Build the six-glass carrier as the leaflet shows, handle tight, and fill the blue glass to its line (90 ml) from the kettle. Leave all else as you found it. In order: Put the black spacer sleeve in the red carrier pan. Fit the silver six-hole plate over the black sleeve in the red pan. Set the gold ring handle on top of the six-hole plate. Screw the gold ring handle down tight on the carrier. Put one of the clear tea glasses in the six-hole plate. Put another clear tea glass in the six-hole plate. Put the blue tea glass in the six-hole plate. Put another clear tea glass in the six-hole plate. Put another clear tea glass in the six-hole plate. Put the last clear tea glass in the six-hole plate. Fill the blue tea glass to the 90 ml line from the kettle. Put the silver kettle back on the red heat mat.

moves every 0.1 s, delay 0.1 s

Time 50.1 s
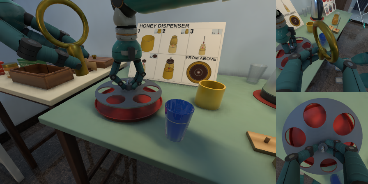C527 R490543346499600509592498539018t500483642i512518644m488518644e551477298 L471512299581557513516500401014t500516645i512485646m488485646e371495242 E498527

R507471501t500495501i500505501m500505501 L506505515t500486494i500509497
R515471501500501500500i500501500m500501500 L513511530t500487495m500512495
R528480502500503500500t500502500 L518514540500501501500i500508498
R540491502500506500500 L519515545
R546498502499507500500 L520516546t500488495
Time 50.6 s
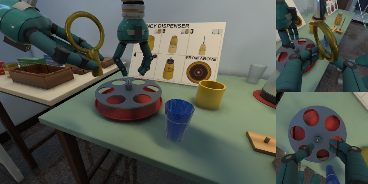C527 R497530347499600510593498537039t500471645i512528647m488527647e559470299 L476516311581557512515500401015t500516645i512485646m488484646e378500252 E498527

R546500502499506500500 L520516546500500500500i500508497m500511496
R545503501500506500500 L519516546
R542506501500506500500 L519516546500500500500
R529513501 L518515541
R513518501 L514512534501500501500
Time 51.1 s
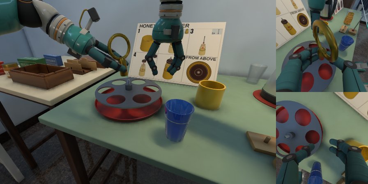C527 R523531348500600510597498525038t500472646i512528647m488527647e582471296 L487526339581557511513499401015t500516645i512485647m488484646e401504272 E498527

R504513500 L507506519
L502501506
L499499500
hold
hold
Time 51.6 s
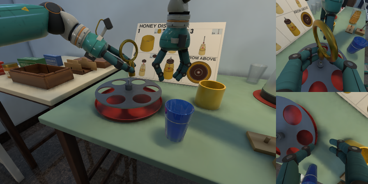C527 R525536348500600509597498525038t500472646i512528647m488527647e583472296 L490528346581558511513500401015t500516645i512485647m488484646e406503275 E498527

hold
L498500501500500502500
L497501501500500503500
L496501500500500505500
L495502500500500506500
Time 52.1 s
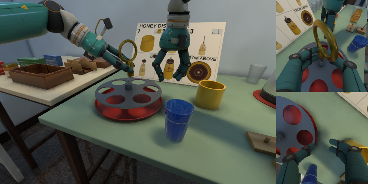C527 R525536348500600509597498525038t500472646i512528647m488527647e583472295 L489529346579560511514501401015t500516645i512485647m488484646e406503275 E498527

L496501500500500505500
L497502500500500503500
L499503500
L500505500
L500506500
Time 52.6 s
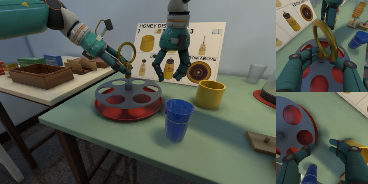C527 R525536348500600509597498525038t500472646i512528647m488527647e583472295 L488531346575565511514501401015t500516645i512485647m488484646e405501276 E498527

L500505500
L500505500
L500506500
L500508500
L500506500
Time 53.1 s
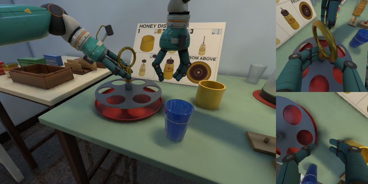C527 R525536348500600509597498525038t500472646i512528647m488527647e582472296 L488534346575565511513501401015t500516645i512485647m488484646e406502276 E498527

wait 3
L500502501t500494498i500504499m500505498
Lt500499500i500500501m500501500
Lt500501500i500498500m500498500
Lt500502500i500497500m500497500
L500501500t500503500i500496500m500496500
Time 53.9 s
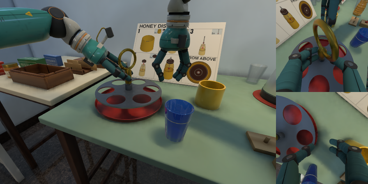C527 R525536348500600509597498525038t500472646i512528647m488527647e582472296 L488535346575565511513501401018t500519645i512484647m488483646e406503275 E498527

Lt500508500i500491500m500492500
Lt500509500i500491500m500491500
Lt500506500
hold
hold
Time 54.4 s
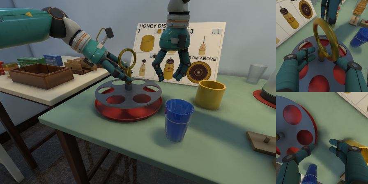C527 R525536348500600509597498525038t500472646i512528647m488527647e583472296 L488535346575565511514501401037t500528645i512473647m488473646e406503275 E498527

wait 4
R498500498499502504500t500492500i500508500m500508500 L492491499
R496500497499504509500t500483500i500516500m500517500 L484482498
R497500497498505513500t500482500i500517500m500518500 L480477497
R498500497498505516500 L481476495499499500500t500504500i500496500m500496500
R499501498498505517500 L484474490497495500500t500512500i500488500m500488500
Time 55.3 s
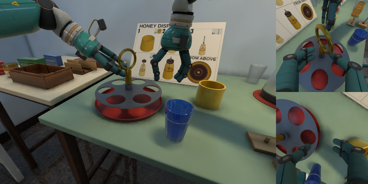C527 R523536347486599507597513519069t500456646i512542647m488542647e589475293 L481527345575565512514501401037t500528645i512473647m488473646e399499274 E498527

R498501498497506516500 L488472483495490500500t500512500
R498500497497506516500 L489470477493486500500
R498500497498506517500i500501500 L490468474492484499500
R498501497498505517500 L493470475492484499500
R498501497497505516500 L495473478492483499500
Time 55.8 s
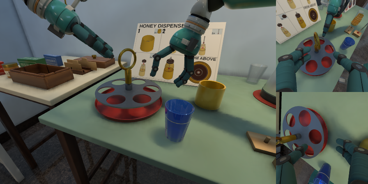C527 R522536345457590506590543508076t500453646i512546647m488546647e599482287 L475511334571567522536491407061t500540645i512462647m488462646e385491266 E498527

R497501497497506516500 L497480483492483499500
R498502497498506517500 L499487488492484499500
R499503498498506517500 L500492493491484499500
R498503498498505516500 L500496496491483499500
R497508497498504513500 L501497497492483499500
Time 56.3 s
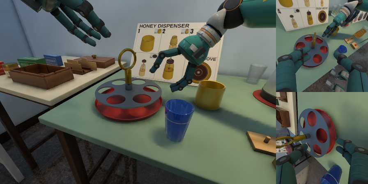C527 R520536344434575508575566497076t500453646i512546647m488546647e605489281 L473503327565569532561479423061t500540645i512462647m488461646e381485263 E498527

R496513496498504510500 L501497498492483499500
R497510498 L501498498492483500500
R499504499500501502500 L502498497492483500500
L502498498492483499500
R501500500 L502498498492483499500
